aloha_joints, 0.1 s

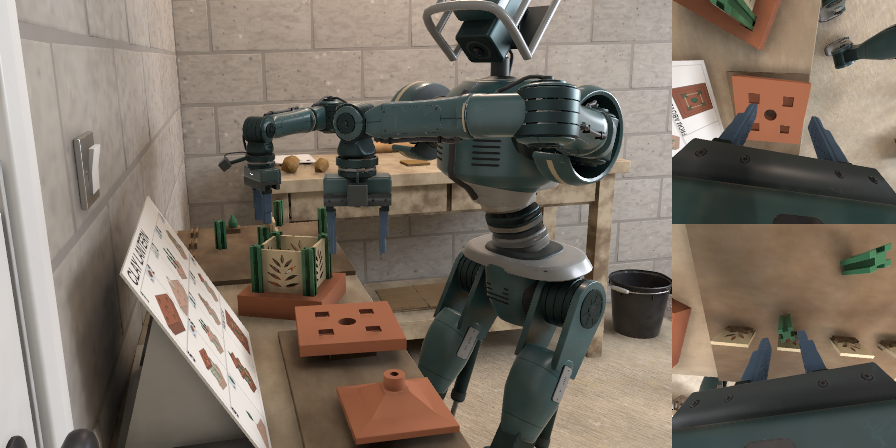R joints 81 86 -82 112 89 -89 -149, 369 -424 111, 1 0 -100, -9 -100 0, 38. L joints 104 28 -99 98 -79 86 -57, 457 86 169, 1 0 -100, -82 58 -1, 72. Torso joints 394. Base. Camera 1089 965 479, -54 -81 -24, -83 56 -3
[1.812, 0.489, -1.731, 1.704, -1.373, 1.494, -0.997, 0.66, 1.412, 1.508, -1.439, 1.963, 1.547, -1.545, -2.593, 0.34, 0.394, 0.000, 0.000, 0.000]

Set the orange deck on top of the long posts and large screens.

[1.767, 0.557, -1.767, 1.737, -1.428, 1.449, -0.983, 0.77, 1.413, 1.507, -1.439, 1.963, 1.547, -1.546, -2.593, 0.34, 0.394, 0.000, 0.000, 0.000]
